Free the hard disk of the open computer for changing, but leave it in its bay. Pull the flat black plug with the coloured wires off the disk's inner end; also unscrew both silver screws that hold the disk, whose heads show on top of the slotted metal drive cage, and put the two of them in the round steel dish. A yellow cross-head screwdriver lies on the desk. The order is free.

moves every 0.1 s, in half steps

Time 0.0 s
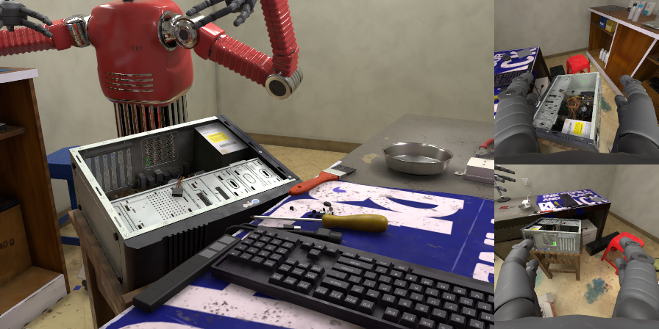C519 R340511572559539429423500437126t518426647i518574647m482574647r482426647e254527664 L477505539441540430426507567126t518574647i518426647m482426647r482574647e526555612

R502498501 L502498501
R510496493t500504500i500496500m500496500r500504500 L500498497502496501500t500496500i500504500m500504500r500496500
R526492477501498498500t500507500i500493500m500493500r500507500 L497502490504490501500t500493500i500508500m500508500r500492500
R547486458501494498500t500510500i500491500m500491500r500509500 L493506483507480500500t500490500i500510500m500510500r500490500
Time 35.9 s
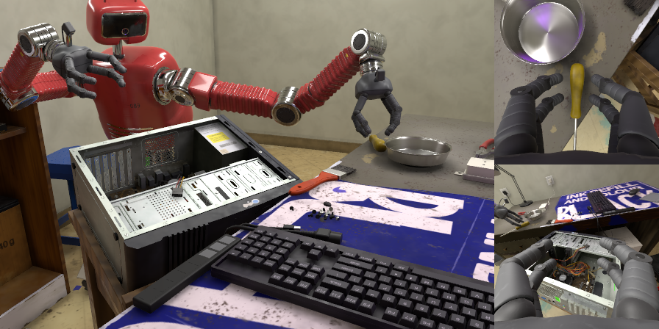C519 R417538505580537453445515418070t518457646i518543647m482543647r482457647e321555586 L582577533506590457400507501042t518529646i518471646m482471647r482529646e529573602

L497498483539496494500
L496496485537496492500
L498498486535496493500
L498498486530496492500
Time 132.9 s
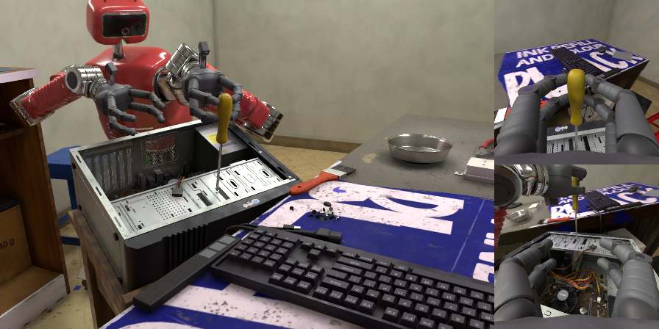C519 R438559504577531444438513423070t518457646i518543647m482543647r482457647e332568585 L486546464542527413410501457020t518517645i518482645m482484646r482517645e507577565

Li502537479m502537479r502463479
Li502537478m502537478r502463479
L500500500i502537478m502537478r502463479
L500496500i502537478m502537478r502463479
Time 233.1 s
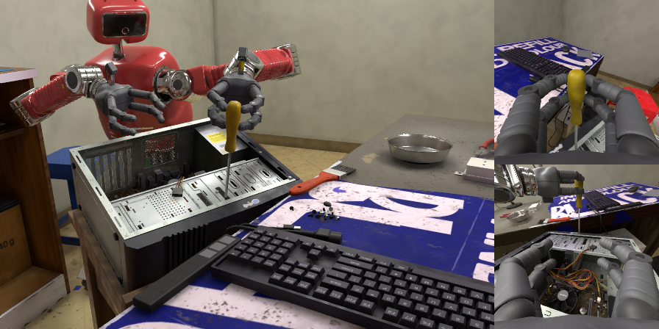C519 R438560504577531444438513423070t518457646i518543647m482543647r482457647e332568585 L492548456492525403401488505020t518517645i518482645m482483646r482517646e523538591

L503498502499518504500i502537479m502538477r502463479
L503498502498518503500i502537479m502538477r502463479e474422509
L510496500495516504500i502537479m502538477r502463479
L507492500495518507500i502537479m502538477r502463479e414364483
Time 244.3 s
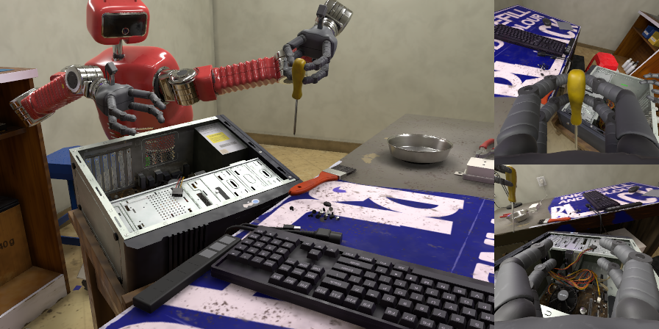C519 R438559504577531444438513423070t518457646i518543647m482543647r482457647e332568585 L527533501457546423410480538020t518517645i518482645m482483646r482517646e531544616

L571524546522496479500
L574528541524490473500
L575530539524486470500
L578532539524486470500
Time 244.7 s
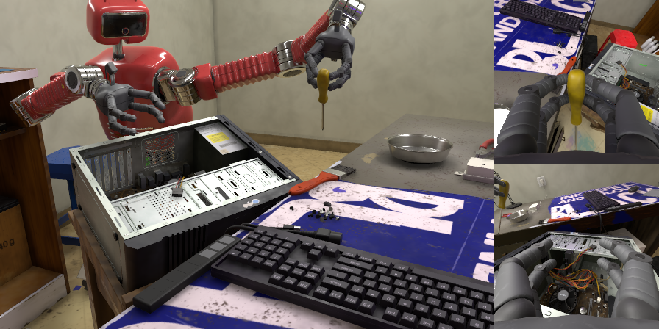C519 R438560504577531444438513423070t518457646i518543647m482543647r482457647e332568585 L544540511471566431405490531020t518517645i518482645m482483646r482517646e530538618

L575534539523486472500
L575534539524484470500
L575534539525484469500
L576534537524486470500
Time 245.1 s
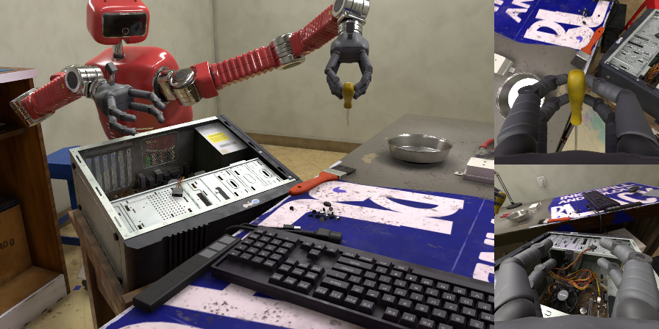C519 R438559504577531444438513423070t518457646i518543647m482543647r482457647e332568585 L560548519492580441402506521020t518517645i518482645m482483646r482517646e528533620

L574540538524486473500
L569544537526484477500
L564550538530482482500
L561556539532482486500
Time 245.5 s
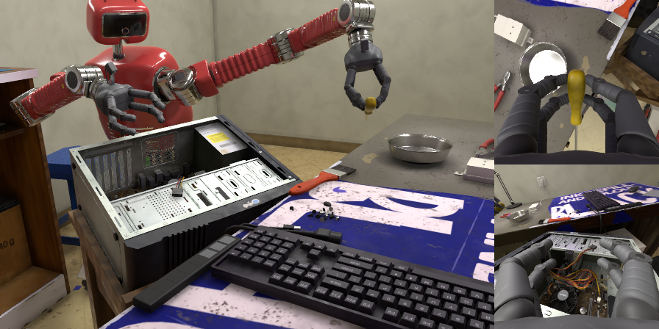C519 R438559504577531444438513423070t518457646i518543647m482543647r482457647e332568585 L575558527512590458403519512020t518517645i518482645m482483646r482517646e527529619

L556560538533482489500
L550558536531482490500
L544554531529484494500
L536544526525486496500
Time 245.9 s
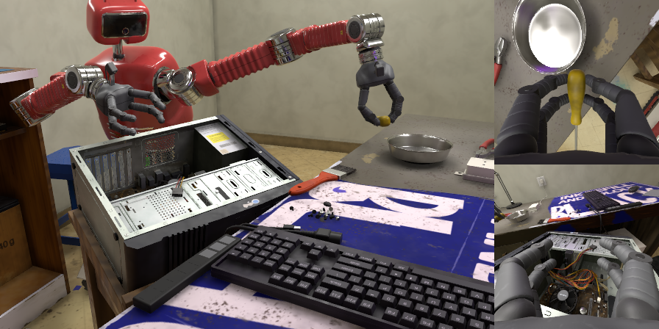C519 R438560504577531444438513423070t518457646i518543647m482543647r482457647e332568585 L586571535521596480403523505020t518517645i518482645m482484646r482517646e526529612

L526538521521488498500
L520532517516490502500
L513526512511494505500
L509522509508496506500
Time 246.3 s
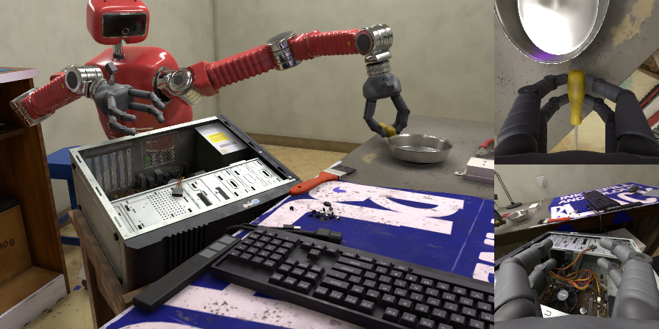C519 R438560504577531444438513423070t518457646i518543647m482543647r482457647e332568585 L590579538521598493402521501020t518517645i518482645m482484646r482517646e526532605

L507520505505498506500
L505516503503498510500
L503512502501500508500
L502510501501500506500
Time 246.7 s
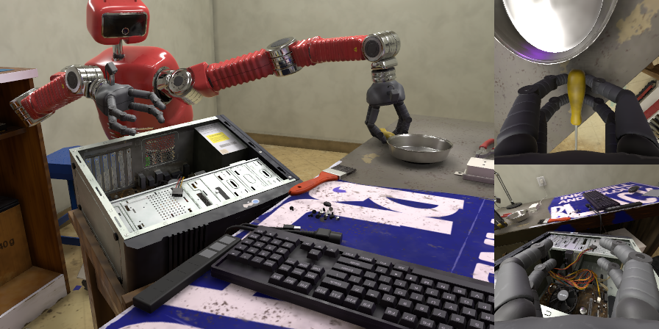C519 R438560504577531444438513423070t518457646i518543647m482543647r482457647e332568585 L591583539515599496401515501020t518517645i518482645m482484646r482517646e525536600

L502506501499500504500
L502506501499500504500
L502502501
hold
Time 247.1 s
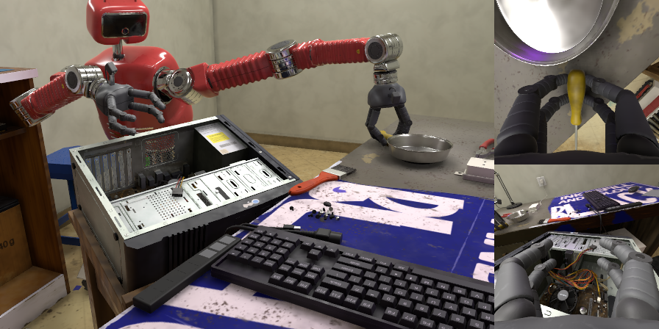C519 R438559504577531444438513423070t518457646i518543647m482543647r482457647e332568585 L591584539513599496401513501020t518517645i518482645m482483646r482517646e525537598

hold
Lt500480491i500529487m500530485r500471486
Lt500493497i500511496m500511496r500489496
Lt500501500i500500501m500500501r500500501
L500502500i500499500m500499500r500501500
